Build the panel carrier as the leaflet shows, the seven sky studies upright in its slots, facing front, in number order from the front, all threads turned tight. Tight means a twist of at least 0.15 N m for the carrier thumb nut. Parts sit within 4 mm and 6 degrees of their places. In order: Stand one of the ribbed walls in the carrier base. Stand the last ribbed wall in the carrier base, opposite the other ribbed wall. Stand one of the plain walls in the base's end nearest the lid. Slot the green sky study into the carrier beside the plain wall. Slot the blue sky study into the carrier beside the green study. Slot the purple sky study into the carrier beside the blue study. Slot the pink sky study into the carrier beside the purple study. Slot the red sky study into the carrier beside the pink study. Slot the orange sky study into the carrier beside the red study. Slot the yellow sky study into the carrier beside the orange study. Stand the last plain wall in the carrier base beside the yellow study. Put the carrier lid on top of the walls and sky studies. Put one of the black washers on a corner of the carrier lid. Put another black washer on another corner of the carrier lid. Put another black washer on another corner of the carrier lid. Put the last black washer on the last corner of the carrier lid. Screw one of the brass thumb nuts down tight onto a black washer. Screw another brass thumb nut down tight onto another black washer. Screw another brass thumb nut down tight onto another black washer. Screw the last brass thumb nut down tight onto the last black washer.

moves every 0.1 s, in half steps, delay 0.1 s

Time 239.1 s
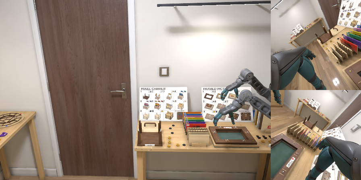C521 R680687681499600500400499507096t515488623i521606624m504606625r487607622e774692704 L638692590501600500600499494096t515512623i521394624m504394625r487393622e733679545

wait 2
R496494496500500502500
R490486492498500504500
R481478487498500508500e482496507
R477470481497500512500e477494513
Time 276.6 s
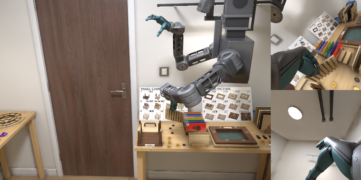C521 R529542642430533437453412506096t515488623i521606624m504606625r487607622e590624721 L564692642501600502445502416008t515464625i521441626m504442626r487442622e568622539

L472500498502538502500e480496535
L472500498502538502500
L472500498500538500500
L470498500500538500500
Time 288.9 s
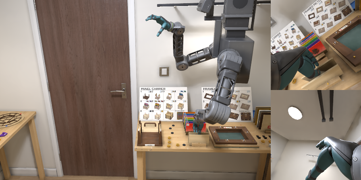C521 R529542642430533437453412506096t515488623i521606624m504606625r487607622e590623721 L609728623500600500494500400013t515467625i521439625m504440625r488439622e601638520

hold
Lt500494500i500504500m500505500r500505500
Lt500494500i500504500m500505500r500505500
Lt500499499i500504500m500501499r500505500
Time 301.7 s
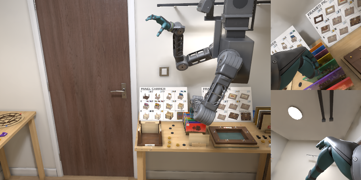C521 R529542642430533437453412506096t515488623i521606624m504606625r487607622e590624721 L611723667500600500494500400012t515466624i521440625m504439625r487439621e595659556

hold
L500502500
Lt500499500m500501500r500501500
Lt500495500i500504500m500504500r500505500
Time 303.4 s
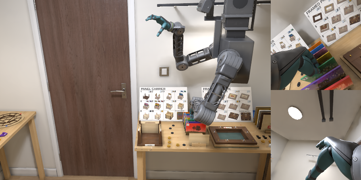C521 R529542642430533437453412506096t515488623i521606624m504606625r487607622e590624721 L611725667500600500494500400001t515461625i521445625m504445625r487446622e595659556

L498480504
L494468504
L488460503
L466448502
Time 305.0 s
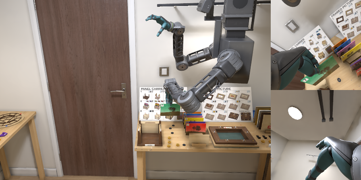C521 R529542642430533437453412506096t515488623i521606624m504606625r487607622e590624721 L557688662498600500489500401001t515461624i521445625m504446625r487447621e570635551

L396498476502504504500
L397496478502504504500
L399500478500506502500
L405514480500506502500
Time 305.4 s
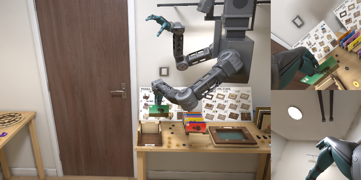C521 R529542642430533437453412506096t515488623i521606624m504606625r487607622e590624721 L538688658496600502486501401001t515461624i521445625m504446625r487447621e568632551

L417530483500504504500t501496499i499503499
L451550487
L484556497
L500544500
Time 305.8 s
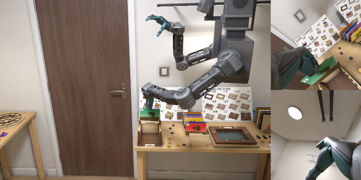C521 R529542642430533437453412506096t515488623i521606624m504606625r487607622e590624721 L523695655495600502484501401001t516461624i520445625m504446625r487447621e566632556

L500520500
L500506498
hold
hold
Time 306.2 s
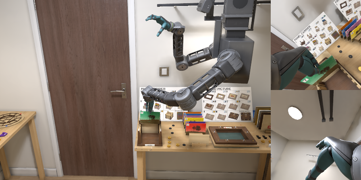C521 R529542642430533437453412506096t515488623i521606624m504606625r487607622e590624721 L524699655494600502484501401001t516461624i520445625m504446625r487447621e567635558

L500500500
hold
hold
L500506500
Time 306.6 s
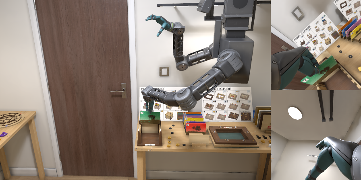C521 R529542642430533437453412506096t515488623i521606624m504606625r487607622e590624721 L524700655494600502484501401001t516461624i520445625m504446625r487447621e567635558

L500510500500502502500
L502514500
L502512500t499496499
L502510500
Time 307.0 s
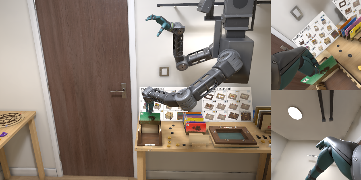C521 R529542642430533437453412506096t515488623i521606624m504606625r487607622e590624721 L524702655494600502483501401001t516461624i520445625m504446625r487447621e568635558

L502506500
L498506500500498494500
L494508500499498490500
L490512501502500492500
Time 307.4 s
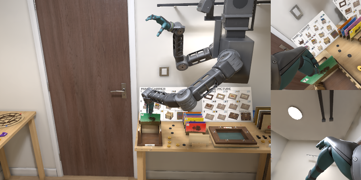C521 R529542642430533437453412506096t515488623i521606624m504606625r487607622e590624721 L524704655497600502484501401001t515461625i520445625m504446625r487447621e568636560

L492514496504500496500
L496510496504500498500
hold
hold
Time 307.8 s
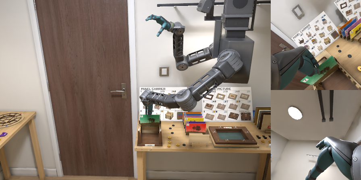C521 R529542642430533437453412506096t515488623i521606624m504606625r487607622e590624721 L523706654499600504484504401001t515461625i520445625m504446625r487447621e568637561

hold
L500522500e498500506
L500544500
L502552500500498500500
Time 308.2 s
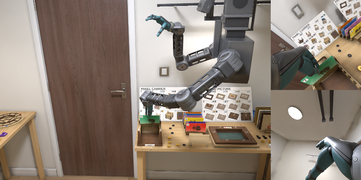C521 R529542642430533437453412506096t515488623i521606624m504606625r487607622e590624721 L522709654499600504484503401001t515461625i520445625m504446625r487447621e568637561

L502550500
L500544500
L500540502
L500534500
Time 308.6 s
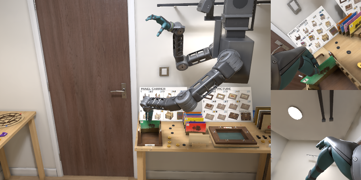C521 R529542642430533437453412506096t515488623i521606624m504606625r487607622e590624721 L523720654499600504485504401001t515461625i520445625m504446625r487447621e570642566

L500528500
L500516500
hold
hold
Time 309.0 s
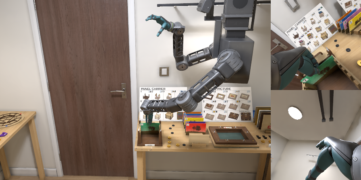C521 R529542642430533437453412506096t515488623i521606624m504606625r487607622e590624721 L523724654499600504485504401001t515461625i520445625m504446625r487447621e571643568

L500502500
L500504500
L500504500
L500506500
L500506500
hold
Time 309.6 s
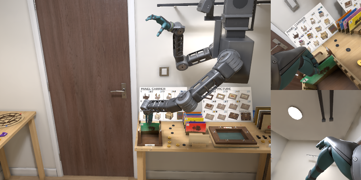C521 R529542642430533437453412506096t515488623i521606624m504606625r487607622e590624721 L523724654499600504485504401001t515461625i520445625m504446625r487447621e571643568

hold
Lt500497499
Lt500499500i500501500m500501500
Lt500501500i500499500m500499500r500499500
Lt500503500i500496500m500496500r500496500
Lt500505500i500494500m500494500r500494500
hold
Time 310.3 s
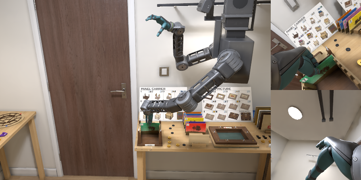C521 R529542642430533437453412506096t515488623i521606624m504606625r487607622e590624721 L523725654499600504485503401005t515463625i520443625m504444625r487445621e571643569

Lt500503500i500499500r500496500
hold
Li500501500
hold
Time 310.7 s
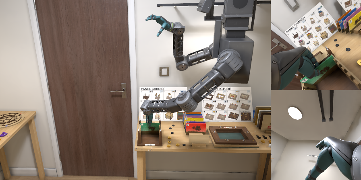C521 R529542642430533437453412506096t515488623i521606624m504606625r487607622e590624721 L523725654499600504485504401012t515467625i520440625m504440625r487440621e571643569

L500494500
L500472500
L500446500i501500500
L498424500498500498500
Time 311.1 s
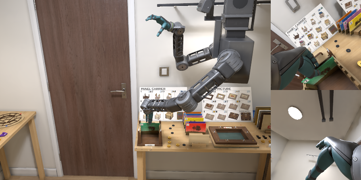C521 R529542642430533437453412506096t515488623i521606624m504606625r487607622e590624721 L523721655499600504485504401012t515467625i520440625m504440625r487440621e571643567

L500418500494500498500e476464473
L498422500494500498500e479464477
L500438500496500498500e483472485
L502464500
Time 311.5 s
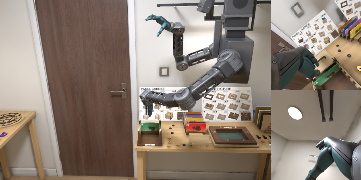C521 R529542642430533437453412506096t515488623i521606624m504606625r487607622e590624721 L523703654500600500485500401012t515467625i521440625m504440625r487440621e566635561

hold
hold
hold
L500498502
R500490500e500490500 L500490500e500490502
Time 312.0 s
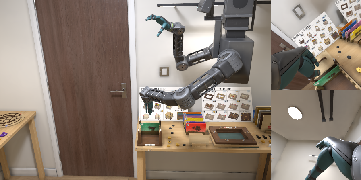C521 R529542642430533437453412506096t515488623i521606624m504606625r487607622e590624721 L523701654500600500485500401012t515467625i521440625m504440625r487440621e566634560

R500474500e500474500 L500474500e500472502
R500458500e500458500 L498458500e500458502
R500454500e500454500 L498454500e500454502
R500460500e500458500 L500460500e500458502
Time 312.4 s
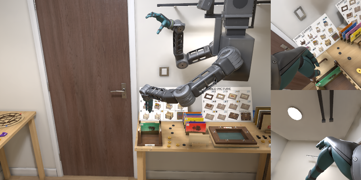C521 R529537642430533437453412506096t515488623i521606624m504606625r487607622e590618721 L523696655500600500485500401012t515467625i521440625m504440625r487440621e566629560

R500472500e500472500 L502472500e500470502
hold
hold
hold
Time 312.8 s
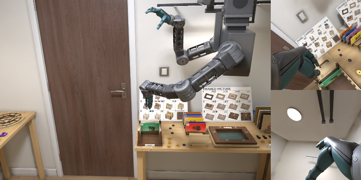C521 R529531642430533437453412506096t515488623i521606624m504606625r487607622e590612721 L523690655500600500485500401012t515467625i521440625m504440625r487440621e566623561

hold
hold
B502500499
B512502493
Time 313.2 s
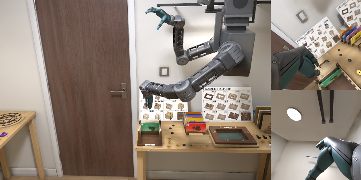C521 R529531642430533437453412506096t515488623i521606624m504606625r487607622e590612721 L523690655500600500485500401012t515467625i521440625m504440625r487440621e566623561

B527505484
B542507475
B550509471
B551511470
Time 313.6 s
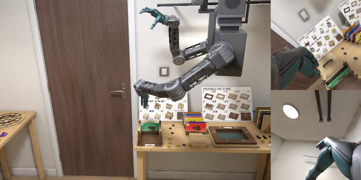C521 R517531650427533441453412508096t515488623i521606624m504606625r487607622e584612724 L511690663500600500479500402012t515467625i521440625m504440625r487440621e553623565

B544511473
B532509480
B516504491
hold
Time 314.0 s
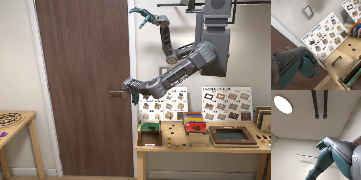C521 R501530660423533446454412511096t515488623i521606624m504606625r487607622e572612730 L496690673500600500473500404012t515467625i521440625m504440625r487440621e528623574

hold
hold
hold
hold
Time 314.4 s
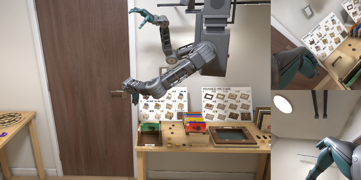C521 R501531660423533446454412511096t515488623i521606624m504606625r487607622e571612730 L496690673500600500473500404012t515467625i521440625m504440625r487440621e528623574

hold
E503500
E512500
E521500
E521500
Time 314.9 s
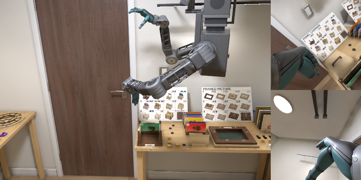C521 R501531660423533446454412511096t515488623i521606624m504606625r487607622e571612730 L496690673500600500473500404012t515467625i521440625m504440625r487440621e528623574

hold
hold
hold
hold
